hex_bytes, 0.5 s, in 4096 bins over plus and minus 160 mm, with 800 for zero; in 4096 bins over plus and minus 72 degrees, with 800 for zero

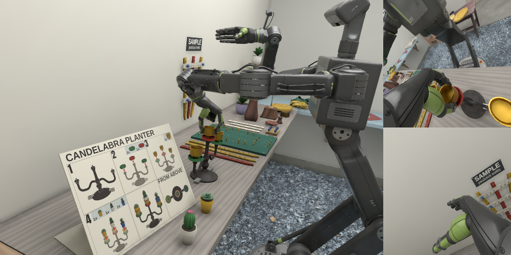R 156 -24 1388, -79 23 -56, -60 -13 79, 96, tips 15 -12 123, 21 106 124, 4 106 125, -13 107 122, -28 104 102. L 105 344 1106, 1 100 1, -97 1 -24, 39, tips 15 -16 124, 25 -70 126, 6 -71 126, -10 -42 56, -22 -42 51. Base. Camera 545, 3 29 96, 100 -9 0

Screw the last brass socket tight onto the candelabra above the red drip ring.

7FE8048028008008000008008008008008008008008008008008008008008008008047FD8077F47FD59C66280399883381169782980B6A183780281E8257FC80D827800800800
